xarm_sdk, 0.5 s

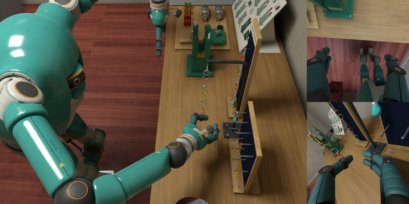R 614 -119 114, 48 79 -38, 60 -61 -51, 23, tips 0 -21 145, 12 20 147, -12 19 147. L 434 200 229, 0 0 -100, 0 -100 0, 126, tips 0 75 145, 12 -74 147, -12 -74 147. Base. Camera 514 -759 940, -9 66 -74, 100 7 -6
right.set_servo_cartesian([613.6, -118.9, 114.2, -126.4, -50.4, -1.7])
right.set_gripper_position(154)
right.move_thumb(0.0, -20.5, 145.4)
right.move_index(11.5, 19.5, 146.9)
right.move_middle(-11.5, 19.3, 146.5)
left.set_servo_cartesian([434.0, 200.3, 228.7, 180.0, 0.0, 0.0])
left.set_gripper_position(850)
left.move_thumb(0.0, 75.1, 145.4)
left.move_index(11.5, -74.1, 146.5)
left.move_middle(-11.5, -74.1, 146.5)
base.move(0.0, 0.0, 0.0)

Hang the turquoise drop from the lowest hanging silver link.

right.set_servo_cartesian([625.2, -125.7, 136.7, -134.4, -55.5, -15.1])
right.set_gripper_position(155)
right.move_index(11.5, 20.3, 147.0)
right.move_middle(-11.5, 19.2, 146.6)
left.set_servo_cartesian([434.1, 200.4, 228.7, 180.0, 0.0, 0.0])
base.move(0.2, -0.1, 0.0)
